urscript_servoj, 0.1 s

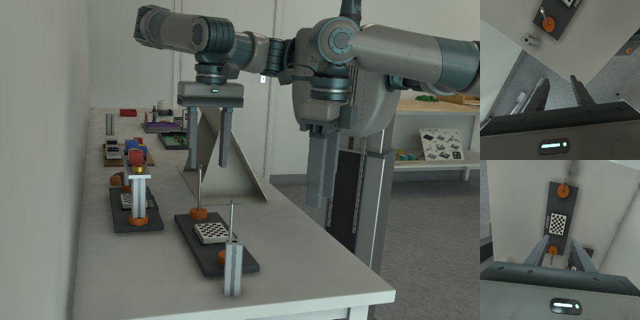R joints 100 19 -97 90 -81 86 14, 635 -42 181, 1 0 -100, 83 -56 1, 56. L joints 91 37 -83 87 -90 98 -34, 675 239 182, -1 0 -100, -99 -11 1, 54. Torso joints 695. Base. Camera 1401 563 427, -80 -55 -24, -57 82 5
servoj([1.7469, 0.3316, -1.6922, 1.5673, -1.4187, 1.5016, 0.2504]) # right
rq_move(143) # right
servoj([1.5881, 0.6470, -1.4506, 1.5160, -1.5637, 1.7077, -0.5868]) # left
rq_move(147) # left
set_torso([0.695])
set_base([0.000, 0.000, 0.0000])

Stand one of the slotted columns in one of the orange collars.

servoj([1.7717, 0.5011, -1.6994, 1.7734, -1.4068, 1.5037, 0.2498]) # right
servoj([1.5809, 0.5045, -1.4629, 1.3417, -1.5946, 1.6803, -0.3943]) # left
set_base([0.000, 0.000, 0.0002])
